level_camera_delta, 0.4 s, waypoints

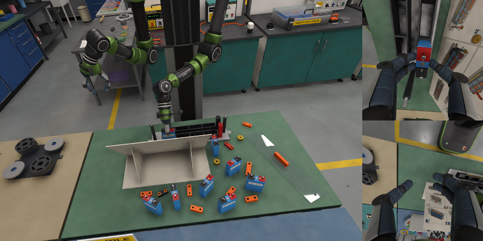R -436 534 815, 0 100 0, 93 0 37, 41, tips 0 -29 145, 12 29 146, -12 29 146. L -125 757 730, -1 100 2, 9 2 -100, 22, tips 0 20 145, 12 -19 147, -12 -19 147. Base. Camera 859, -5 69 73, 100 7 0

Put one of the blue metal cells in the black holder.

R500500500500501500501t500500500i500500500m500500500 L500489500500500500510t500506500i500495500m500495500
